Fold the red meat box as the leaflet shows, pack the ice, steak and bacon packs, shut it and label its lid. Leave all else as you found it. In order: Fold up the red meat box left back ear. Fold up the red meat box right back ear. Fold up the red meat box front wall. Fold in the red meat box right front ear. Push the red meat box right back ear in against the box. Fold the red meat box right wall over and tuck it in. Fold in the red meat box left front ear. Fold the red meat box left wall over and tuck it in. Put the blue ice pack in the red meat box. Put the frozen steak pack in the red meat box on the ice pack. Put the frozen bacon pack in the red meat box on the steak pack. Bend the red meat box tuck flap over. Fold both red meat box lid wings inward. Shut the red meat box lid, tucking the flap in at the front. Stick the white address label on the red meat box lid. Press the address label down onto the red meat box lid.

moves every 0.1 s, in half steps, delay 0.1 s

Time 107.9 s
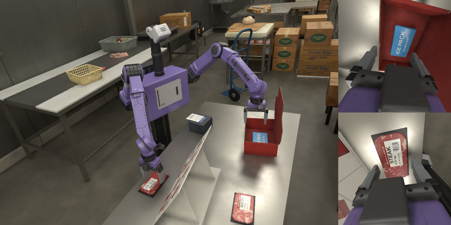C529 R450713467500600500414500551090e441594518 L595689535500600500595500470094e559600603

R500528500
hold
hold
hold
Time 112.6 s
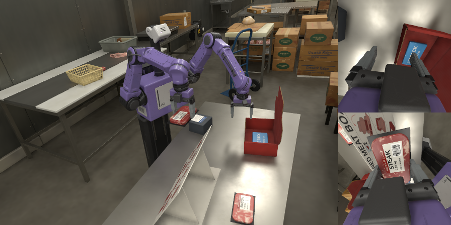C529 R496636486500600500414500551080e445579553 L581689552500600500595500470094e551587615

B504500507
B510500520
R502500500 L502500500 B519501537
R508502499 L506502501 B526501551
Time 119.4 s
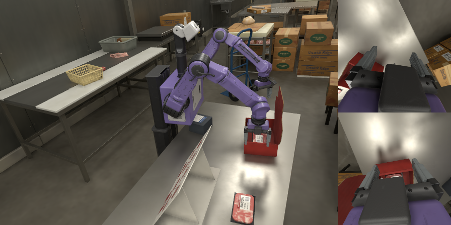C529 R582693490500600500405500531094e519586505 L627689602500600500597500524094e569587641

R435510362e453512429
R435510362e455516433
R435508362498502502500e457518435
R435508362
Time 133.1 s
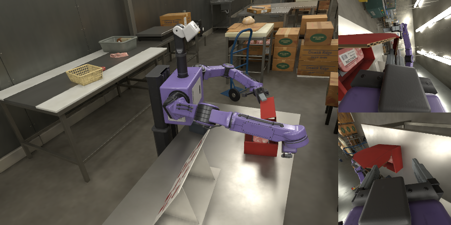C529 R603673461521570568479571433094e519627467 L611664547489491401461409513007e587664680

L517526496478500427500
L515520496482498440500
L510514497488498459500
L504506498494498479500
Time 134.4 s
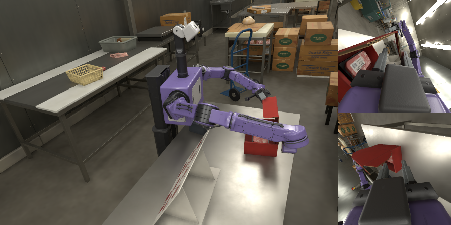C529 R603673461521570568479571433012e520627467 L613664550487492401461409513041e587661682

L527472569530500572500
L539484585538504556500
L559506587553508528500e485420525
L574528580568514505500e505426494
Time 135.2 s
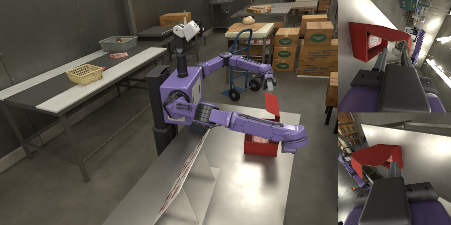C529 R603673462521570568479571433000e519626467 L630667571479542412490409459041e588638682

R512498578500502500500 L569536552562516483500
R506498553 L541520533540510488500
hold
hold
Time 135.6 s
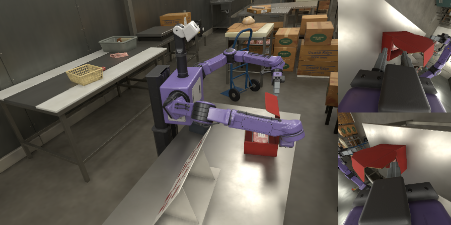C529 R605673472522571567478571433000e516623466 L640672579477570432478428434041e592632673

hold
hold
R500500502 L495500489500500500460
R500500504 L488500479
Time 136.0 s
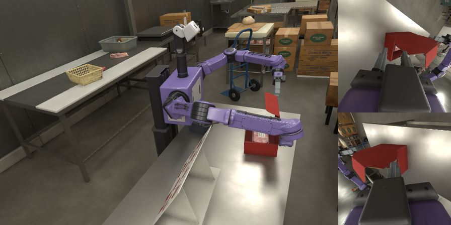C529 R605673472522570567478571433000e515623466 L641672579478571433478430433041e592632673

R499500506 L483500468
R499500510 L482500462
R504500523 L482500458
R506500533 L483502456
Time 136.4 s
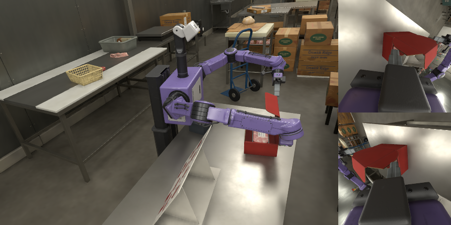C529 R605673473522570567478571433000e515623466 L639673574478571433478430433000e593631671

R506500537 L482502464
R499500532 L481502476
R491500525 L477500487
R482500518 L474500495
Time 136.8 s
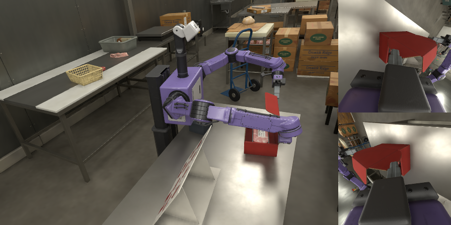C529 R606673478522570567478571433000e515621466 L636673569478571433478430433000e593630669

R476502517 L472502499
R474504521 L466502498498500500500
R469506525 L462506498
R465508526 L456508499
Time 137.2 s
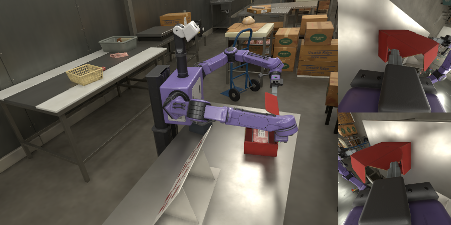C529 R602673480522571567478571433000e509620464 L632673569478571433478430433000e592629672

R462510534 L448508494
R461510542 L443510488e490504521
R464510554 L438508475e495502511
R471508563 L439508465
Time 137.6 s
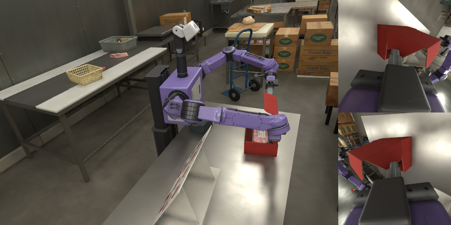C529 R596674485522571567478571433000e502619463 L624674569478571433477429433000e590629676

R482506569 L445506454
R492504570 L454504447
R501502561 L465502448
R505500547 L478502457
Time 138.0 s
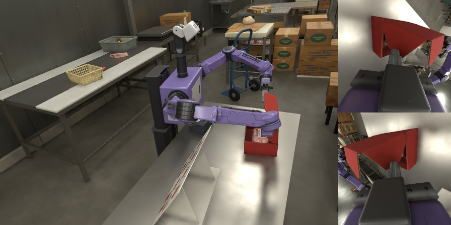C529 R593674494522571567478571433000e499617462 L616674564478571433478429433000e590628675

R501500510 L495500489
R497498474 L514500524
R494498441 L531498552
R498496423 L545498565
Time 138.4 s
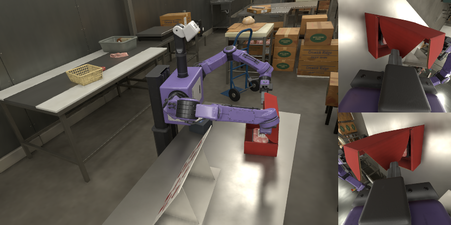C529 R594674498522571567478571433000e500616463 L614674560478571433478429433000e591627673

R507496414 L557496567e489518529
R517492413500502502500 L566492559502498502500e494516517
R538484430503512510500 L571482536505488511500
R555474454506520521500 L572474506508480519500
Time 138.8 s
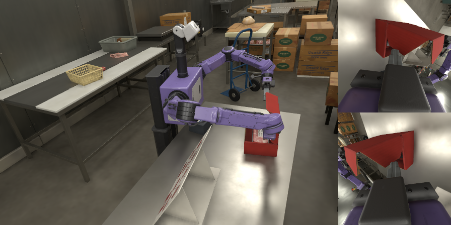C529 R594673484522570567478571433000e502619463 L623674571478571433478429433000e589630677

R566474489506522521500 L560472470508478521500
R565480517506518517500 L544478448506482517500
R548488525 L523488452
R526494519502506504500
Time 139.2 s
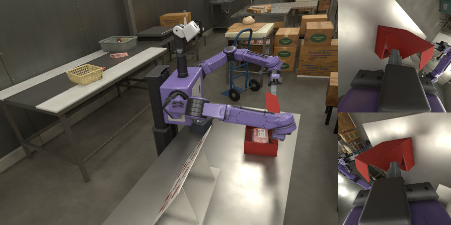C529 R603670481522570568465570438000e511618466 L632670568478571433492430429000e592628671

hold
R502498502
L500498500
hold
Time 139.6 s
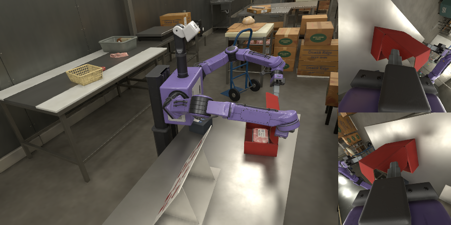C529 R606669483522570567462570440000e514617468 L633669565478571433494431428000e593627667

R500500500
hold
R503498508 L499500492
R510498519 L496500479
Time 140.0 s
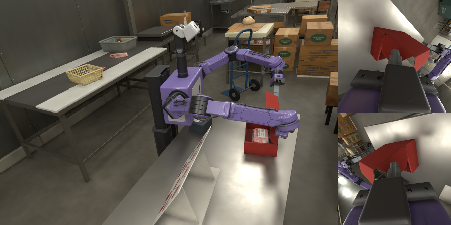C529 R606669483522570567462570440000e514617468 L633669565478571433494431428000e593627667

R517500530 L496500465
R520500538 L495500457
R518500540 L491500457
R510500539 L486500462
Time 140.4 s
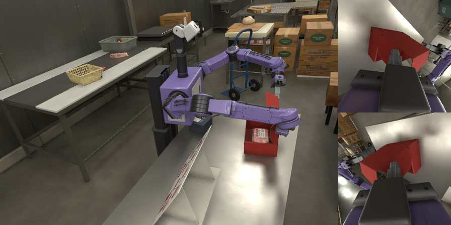C529 R609669488522570567462570440000e515617469 L633669560478571433494431428000e594626664

R504498537e496496500 L481500468
R500500534 L481498474e503502490
R497500532 L478500478e503502494
R493500529 L476500479
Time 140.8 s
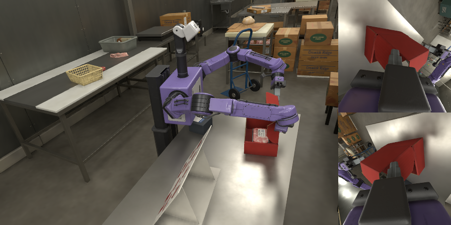C529 R609669493522571567462570439000e516616469 L630669555478571433494431428000e595625661

R487502525 L473502487
R478504522 L468504495
R468506519 L461506504
R460510520 L453510507
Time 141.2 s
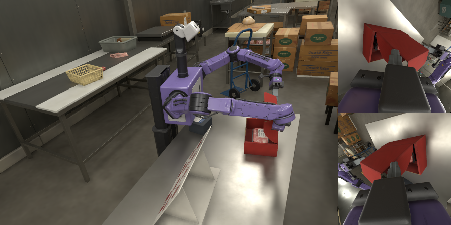C529 R607670496522571567462570439000e512614468 L626670554479571433494431428000e594625662

R453514521 L447514508
R449518523 L445518510
R449524525 L443524510
R449528525 L445528510
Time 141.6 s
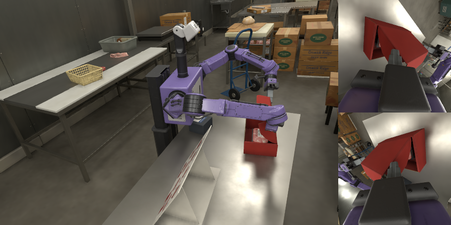C529 R601672498523571567462570439000e507614467 L620672556479571433494431428000e593624666

R449532523 L445534510
R451538523 L447538510
R453542523 L449542508
R455548521 L451548509e496520522
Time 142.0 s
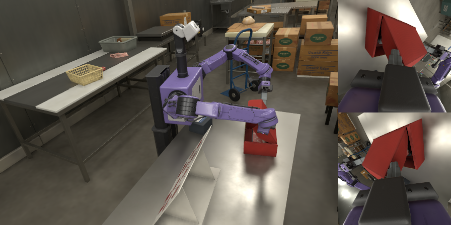C529 R592677501523571567462570439000e499615464 L612677559479571433494431428000e591625672

R458552520 L455552509
R462558518 L457558507
R466558516 L463560508
R470560515 L467560506
